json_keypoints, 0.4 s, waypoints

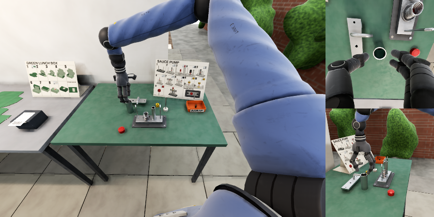R 816 -35 137, -2 0 -100, -93 37 1, 57, tips 0 -41 176, 15 39 178, -15 39 178. Camera 136 -33 609, 69 -26 -67, -36 -93 0
{"arm": {"points": [818.3, -34.9, 257.0, 852.5, -48.9, 136.4, 780.4, -20.6, 137.5], "thumb": [0.0, -40.7, 176.3], "index": [15.2, 39.1, 177.8], "middle": [-15.2, 39.3, 178.0]}}

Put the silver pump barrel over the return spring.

{"arm": {"points": [817.0, -35.2, 193.8, 852.9, -49.3, 73.8, 780.8, -21.1, 73.8], "thumb": [0.0, -40.5, 176.4], "index": [15.2, 39.4, 177.8], "middle": [-15.2, 39.5, 178.0]}}
